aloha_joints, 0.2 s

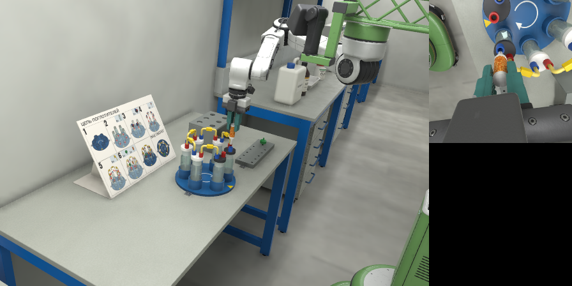R joints 27 100 -106 135 86 -71 12, 681 190 1052, 0 0 -100, 100 8 0, 20. Torso joints 527. Base. Camera 80 1342 1583, 46 -78 -42, -83 -54 10
[0.478, 1.750, -1.853, 2.355, 1.500, -1.247, 0.214, 0.21, 0.527, 0.000, 0.000, 0.000]

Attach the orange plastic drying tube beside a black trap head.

[0.478, 1.744, -1.861, 2.354, 1.490, -1.246, 0.214, 0.15, 0.527, 0.000, 0.000, 0.000]
